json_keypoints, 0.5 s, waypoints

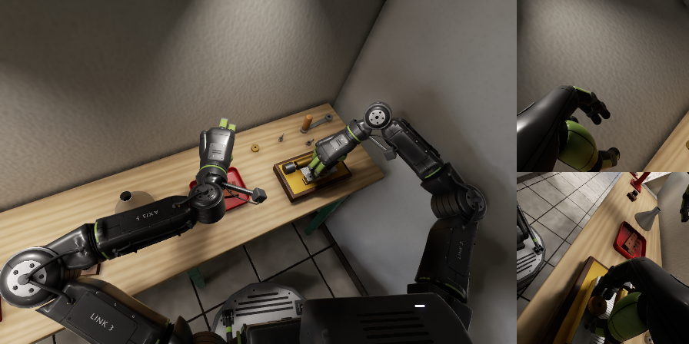R 487 -149 88, 1 1 -100, -30 95 1, 30, tips 15 24 124, 24 70 125, 6 69 125, -10 40 66, -21 39 59. L 520 146 211, 64 -9 -76, -75 16 -64, 42, tips 15 -19 124, 24 -75 126, 6 -75 125, -10 -40 66, -22 -39 59. Base. Camera 111 175 799, 47 -15 -87, -12 -99 10
{"right": {"points": [486.4, -149.8, 207.9, 494.6, -172.5, 87.7, 479.4, -124.9, 88.1], "thumb": [14.6, 24.5, 124.3], "index": [23.9, 69.7, 125.3], "middle": [5.7, 69.1, 124.8], "ring": [-9.6, 40.0, 65.9], "little": [-21.4, 38.8, 59.3]}, "left": {"points": [443.3, 156.8, 302.7, 496.9, 151.0, 191.1, 543.1, 140.8, 231.0], "thumb": [15.0, -18.5, 124.2], "index": [24.2, -75.4, 125.6], "middle": [6.0, -75.5, 124.9], "ring": [-9.8, -40.0, 65.7], "little": [-21.7, -39.4, 59.1]}, "base": [0.0, 0.0, 0.000]}

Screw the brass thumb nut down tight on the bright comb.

{"right": {"points": [484.7, -150.1, 209.0, 494.0, -173.2, 89.0, 478.0, -126.0, 89.0], "thumb": [14.5, 24.6, 124.3], "middle": [5.7, 68.4, 124.8], "ring": [-9.6, 40.0, 66.1], "little": [-21.2, 38.8, 59.3]}, "left": {"points": [442.4, 156.4, 303.2, 496.1, 150.6, 191.6, 542.4, 140.3, 231.7], "thumb": [14.8, -18.6, 124.2], "index": [24.2, -75.9, 125.4], "middle": [6.0, -75.6, 124.9], "ring": [-9.8, -40.0, 65.8], "little": [-21.5, -39.4, 59.1]}}
